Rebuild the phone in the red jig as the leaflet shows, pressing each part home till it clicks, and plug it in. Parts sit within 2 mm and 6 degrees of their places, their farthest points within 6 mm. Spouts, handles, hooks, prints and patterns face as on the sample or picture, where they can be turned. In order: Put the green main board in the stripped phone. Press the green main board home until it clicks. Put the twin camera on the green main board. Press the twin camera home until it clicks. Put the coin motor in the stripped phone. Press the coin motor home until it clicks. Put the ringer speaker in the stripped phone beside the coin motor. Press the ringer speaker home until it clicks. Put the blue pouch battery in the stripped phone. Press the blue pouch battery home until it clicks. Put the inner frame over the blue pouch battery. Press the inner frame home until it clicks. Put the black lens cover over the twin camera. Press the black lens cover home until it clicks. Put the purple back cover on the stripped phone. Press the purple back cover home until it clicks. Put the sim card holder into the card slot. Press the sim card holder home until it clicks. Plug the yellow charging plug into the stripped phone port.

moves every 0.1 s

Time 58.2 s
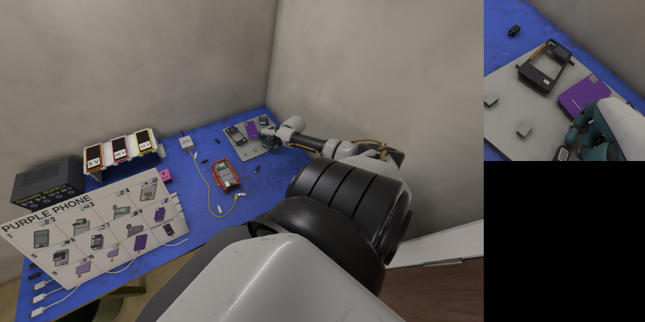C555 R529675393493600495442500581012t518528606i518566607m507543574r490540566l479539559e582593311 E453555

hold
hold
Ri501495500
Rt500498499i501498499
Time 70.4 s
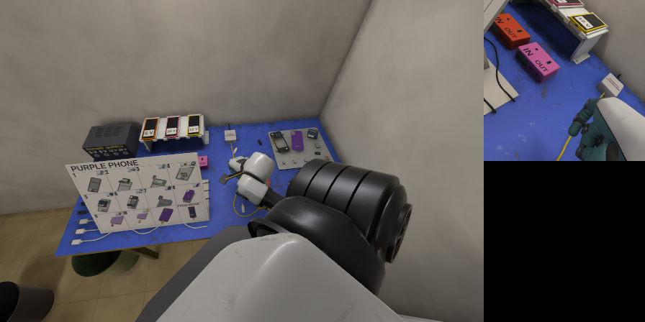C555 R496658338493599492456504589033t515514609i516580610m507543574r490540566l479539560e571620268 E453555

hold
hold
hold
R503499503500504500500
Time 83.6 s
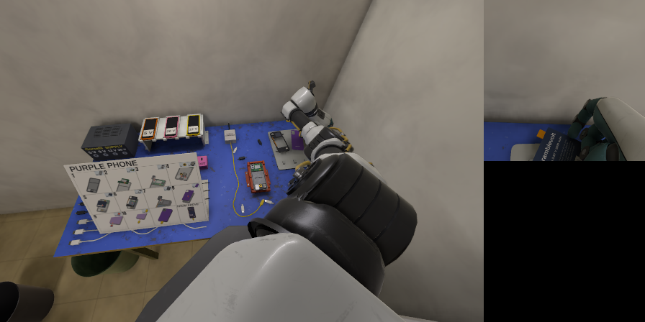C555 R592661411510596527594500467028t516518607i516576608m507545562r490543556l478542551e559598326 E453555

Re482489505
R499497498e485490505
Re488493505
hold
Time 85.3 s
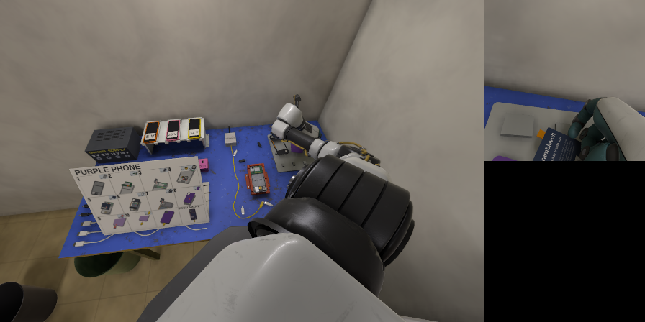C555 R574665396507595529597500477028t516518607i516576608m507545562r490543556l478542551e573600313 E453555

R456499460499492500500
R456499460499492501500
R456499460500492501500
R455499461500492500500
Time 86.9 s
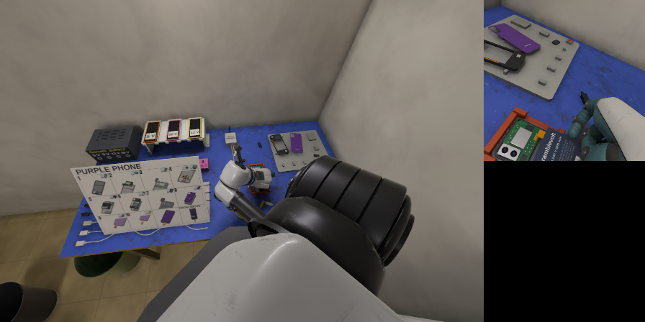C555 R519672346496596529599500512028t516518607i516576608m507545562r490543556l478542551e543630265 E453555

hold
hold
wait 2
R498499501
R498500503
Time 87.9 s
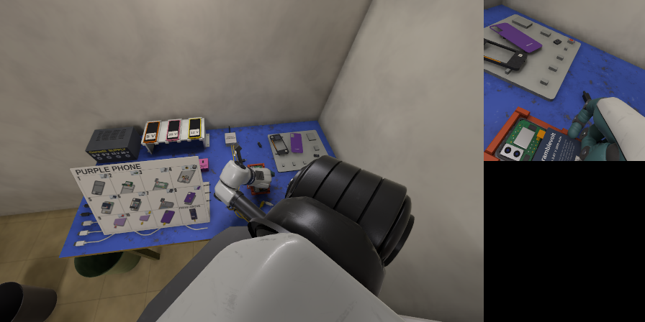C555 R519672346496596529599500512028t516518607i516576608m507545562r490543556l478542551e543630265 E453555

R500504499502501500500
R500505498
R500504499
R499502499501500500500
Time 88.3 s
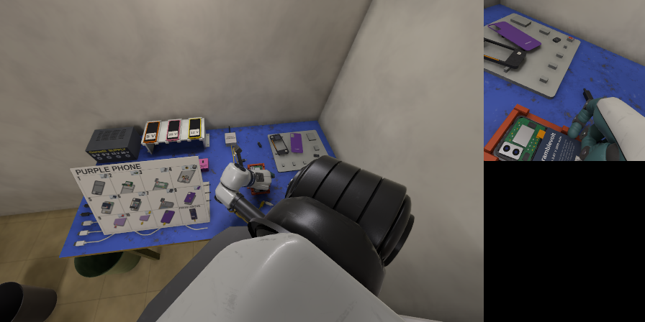C555 R519674346496595531599500512028t516518607i516576607m507545562r490543556l478542551e543630264 E453555

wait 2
R499500500
hold
Rt500503499i500497500
Rt500500501i500499500
Rt500498501i500502500
Rt499497501
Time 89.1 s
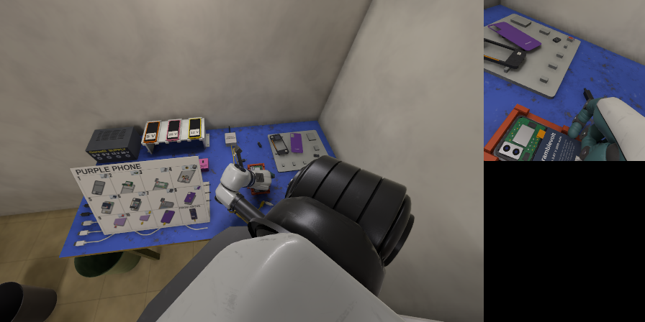C555 R519674346496595532599500512029t517517607i516577607m507545562r490543556l478542551e543630264 E453555

Rt499498500
hold
R499498500
R499496500500500499500t500498500
R499494500
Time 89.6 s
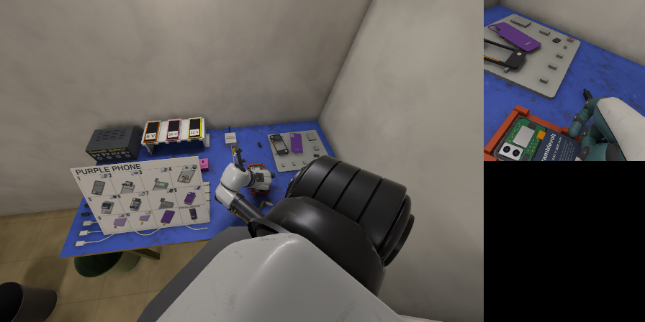C555 R519674346497595532599500512031t516516607i516578607m507545562r490543556l478542551e543630264 E453555

R499493499m500499505r500499502l500499501
R499494499t500501500m500499506r500498506l501498505
Rt500501500m500500506r500498504l500498504
Rm500500506r500498507l501498506
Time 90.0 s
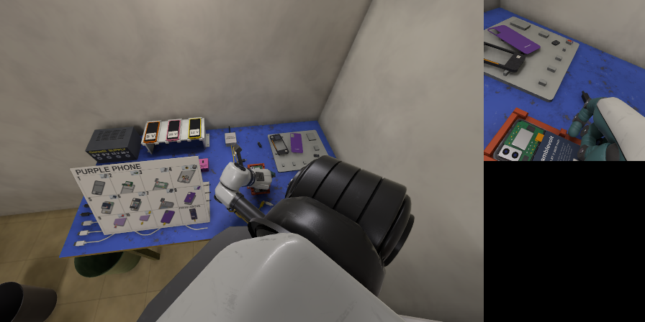C555 R519672346497595532599499512031t516516607i516578607m507545569r490541560l478540555e543630264 E453555

Rm500499505
Rm500499505r500499505l501499504
R499499500499500500500t500504499i500494500
R499499500497500500500t501511499i501488500
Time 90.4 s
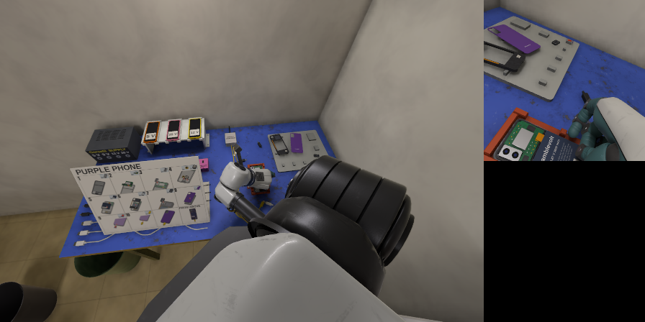C555 R519672346497595531599500512027t516517607i516575607m507544574r490540566l479539559e543630264 E453555

R499499501494500500500t501512499l500500501
R499499501493500500500t500503499i500499499
R499500501492500500500t501508497i501494497m500500497r500500498l500501498
R499501500492500500500t500502500i500498500m499500500r500500501l501500500
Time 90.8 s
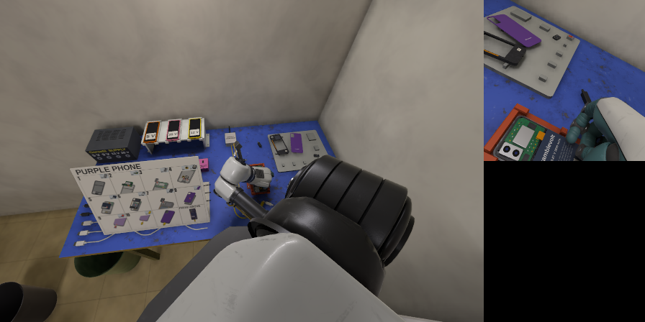C555 R519673346497598521599501511012t517528605i518566606m507544573r490540565l478539559e543630268 E453555

R499500501492500500500t500501499i501492498m500500499r500500499l500500499
R499500501492500501500t500497502i500500502m500500502r500500501l500500501
R499500501493500501500t501503499i501496499m500500501
R499503500495500500500t501512497i501491497m500500497r500501498l501501498
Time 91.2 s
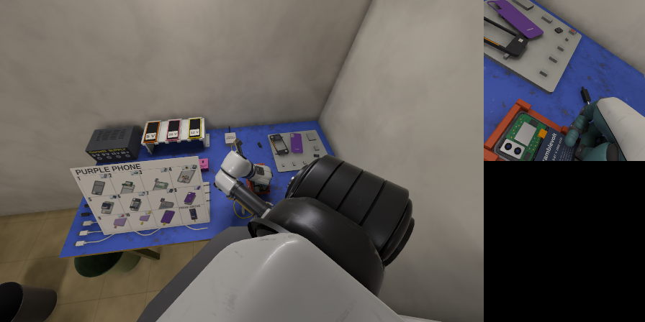C555 R519674346496599511599503511009t517529606i518562606m506543574r490540566l478539559e544630273 E453555

R498506500t500501500i499502501m500500501r500500501l501500501
R498508499i499505502m500500501r500500501
R498509499t500493503i499508504
R498512499t500493504i499508504
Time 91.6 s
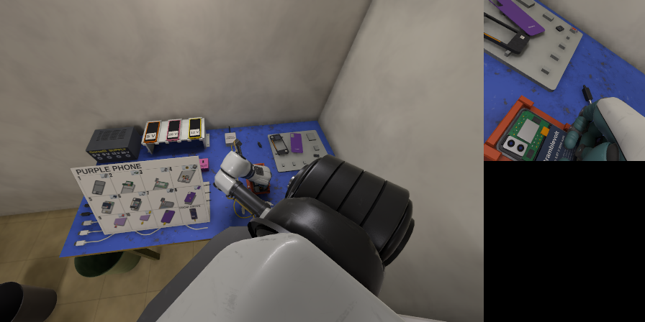C555 R519675347496599511599502511003t518533603i519560604m506543574r490540566l479539560e543630275 E453555

R498515499t500492504i498509505
R498518499i498510506
R498520499t499491505i497511507
R498521499t500490506i497513508
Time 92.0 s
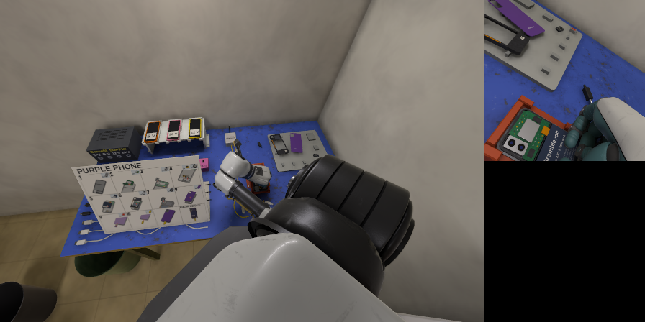C555 R519675348497599512599502511004t517533602i519561603m506543574r490540566l479539560e542630276 E453555

R499500502499500500500t500493505i499506506l500500499
R499500502500500500500t500497504i499502504m500500498r500500498l500500498
Rt500502501i500498501m500500497r500500497l500500497
R500504499m500500497
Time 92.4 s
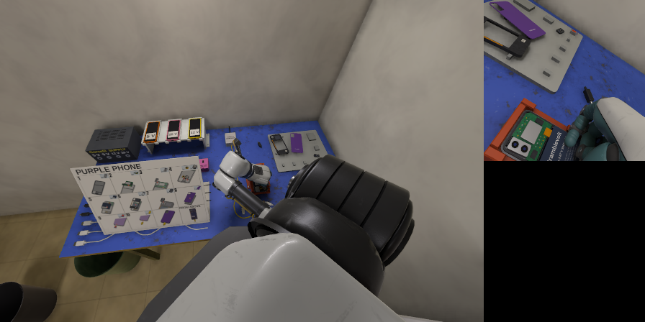C555 R519674347497599513599502511009t517530605i518563606m506543573r490540565l479539558e542630274 E453555

Rt501504499m500500497r500500497l501500497
R499502498t501503500m500500497r500500497
R499501499m500500497l501501498
R499500499m500500497r500500497l500500498
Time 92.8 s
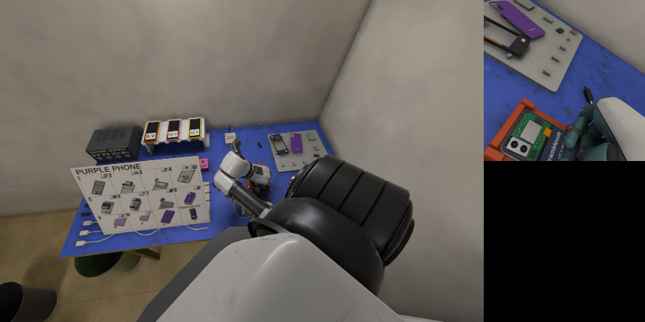C555 R519675347497599513599502511003t518534604i519560605m506543569r490540561l479539555e542630274 E453555

R500499499t500500501i500501501m500500497l500500498
R500495499t500498501i500502501m500500497r500500497l500500498
R499491499t499497501m500501498r500501498l500501499
R499487500t499495502i499504502m500500506r500501505l500500504
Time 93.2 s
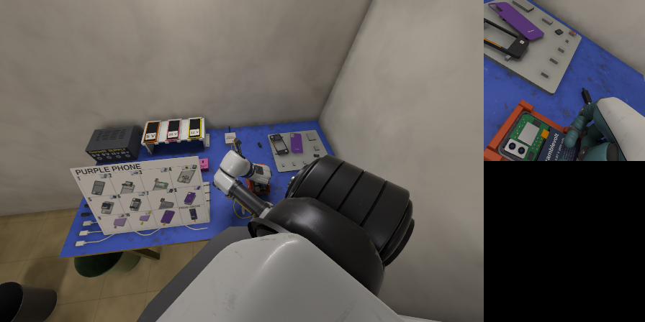C555 R519673347497599512599502511006t518532605i518562606m506544565r490540558l479540553e542630274 E453555

R499487500t499496501m500501507r500500506
R499491500i499503501m500500506r500500505
Rm500500504l500500502
Rr500500502l500500502
hold
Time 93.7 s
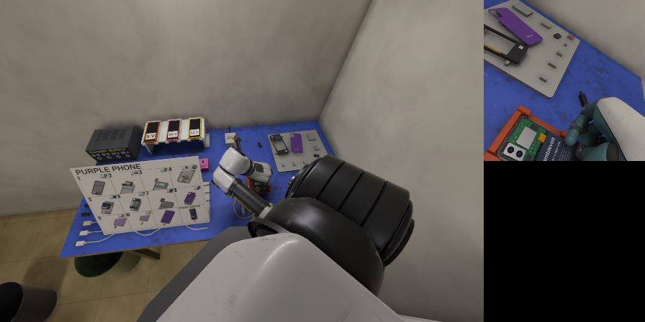C555 R519670347497599512599502511011t517529606i517565608m506544573r491540564l479539558e542630275 E453555

hold
R500495500t499491501i499509500
R502491503501499500500t498484508i498519510
R506488512t497482510i498518510
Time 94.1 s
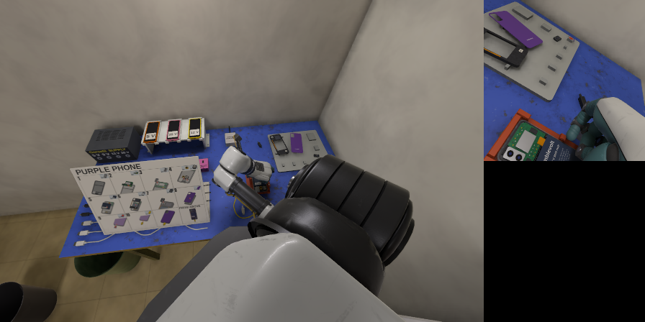C555 R520668348497599513599502512028t516518611i516578614m506544574r491540566l479539559e543630275 E453555

R511489522501498500500
R516491533502497500500
R520495539504497500500
R522498543504497500500t500499500
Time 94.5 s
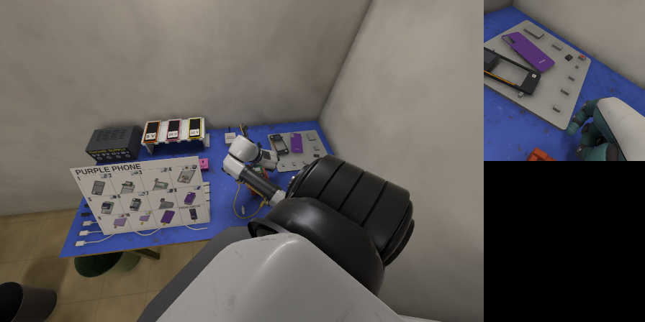C555 R525666360496599516599502515040t514509616i515585618m506544574r491540566l479539559e552626286 E453555

R523499545504496500500t501499500
R523498546505496500500
R524498546505496500500
R523498546505496500500
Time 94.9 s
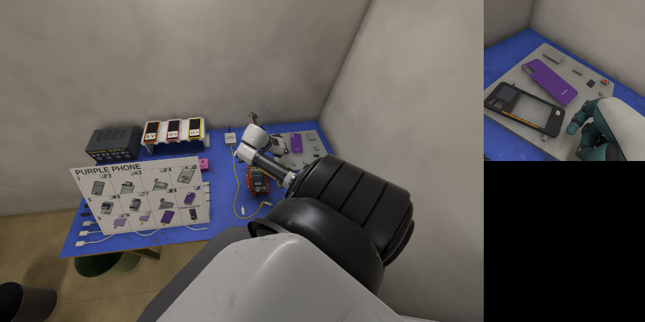C555 R536666381495597522598501521041t515508616i515585618m506544574r491540566l479539559e560619298 E453555

R524498546505495500500
R522501543504496501500
R521505539504496501500
R515512530503497500500
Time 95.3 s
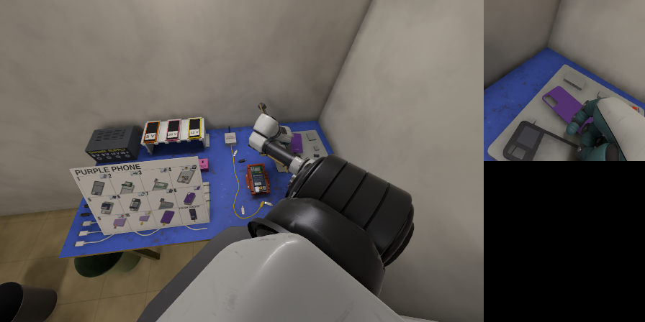C555 R544667396492596526597501526041t515508616i515585618m506544574r491540566l479539559e563613307 E453555

R510517519502498500500
R503516509502499500500
R501512502
R499506499
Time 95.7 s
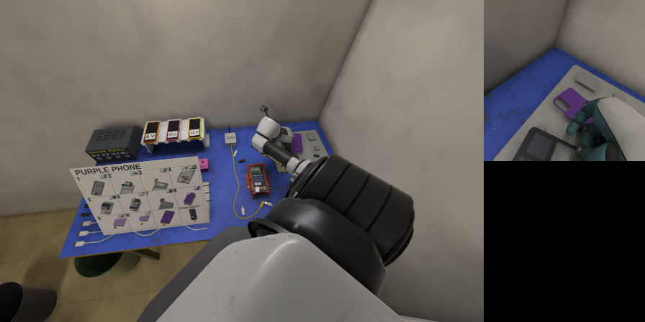C555 R547673402492596528596500528041t515508616i515585618m506544574r491540566l479539559e559614308 E453555

hold
hold
R499499499
hold
R499501499
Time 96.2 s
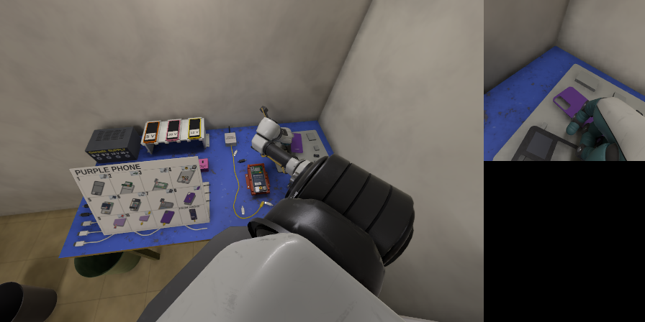C555 R547674402492596528596500528041t515508616i515585618m506544574r491540566l479539559e558614308 E453555

R499504500
R500506500
R500507500
R500505499
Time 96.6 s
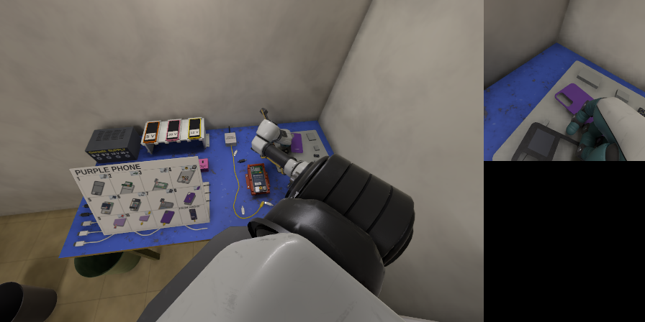C555 R547677402492596528596500528041t515508616i515585618m506544574r491540566l479539559e556615308 E453555

R499503499
R499501499
R499500499
hold
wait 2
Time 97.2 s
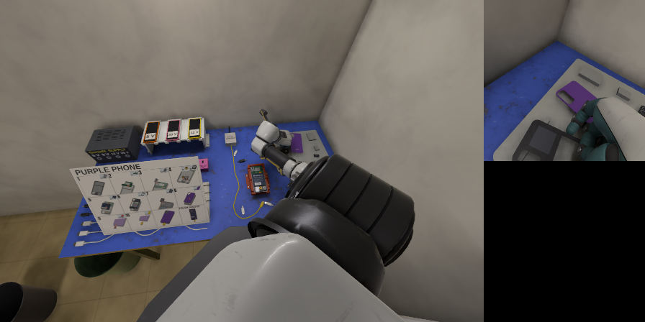C555 R547678402492596528596500528041t515508616i515585618m506544574r491540566l479539559e555616307 E453555

hold
R500498498
hold
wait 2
Rt500505492i500495492
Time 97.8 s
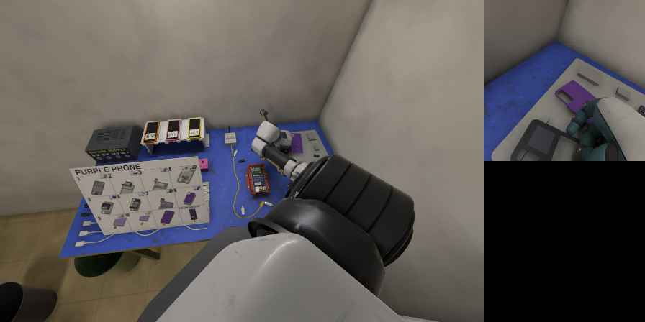C555 R547678402492596528596500528041t515509616i515585617m506544574r491540566l479539559e556616307 E453555

hold
Rt501505493i501496493
Rt500501502i500499502
Rt500503504i500496503m500500498r499500499l500500499
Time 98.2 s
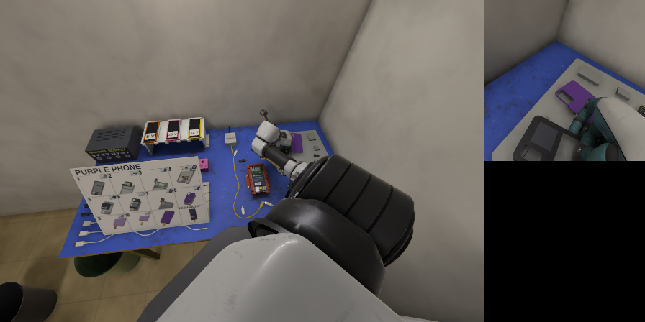C555 R547678402492596528596500528035t515512611i515582612m506544574r491540566l479539559e556616307 E453555

Rt500505503i500493502m500500497r500500497l501500497
Rm500500497
Rt500507498i501493498m500500497r500500497
Rm500500497r500500497l500500498
